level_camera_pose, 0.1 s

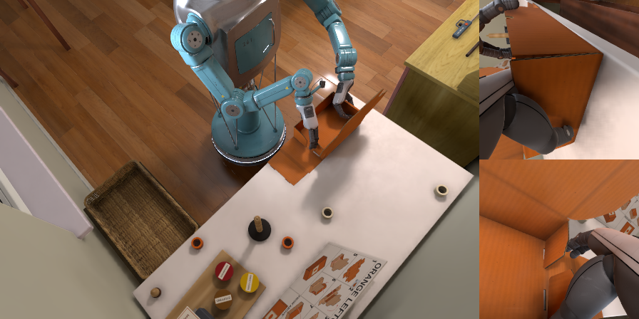R 145 1162 659, -6 100 -2, 21 -1 -98, 96, tips 15 -23 117, 21 116 118, 4 117 119. L 326 1195 754, 52 71 -47, 69 -3 72, 7, tips 15 -36 122, 20 -57 124, 4 -60 124. Base. Camera 2021, -10 90 43, 99 11 0
R536790415494600498521499402096t500500500i500500500m500500500 L582799438552571453569497572007t500500500i500500500m500500500 B500500500

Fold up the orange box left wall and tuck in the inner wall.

R536787414494600497521499402096t503500500 L582802439553570451571496571000t503483494i500509496m500505498
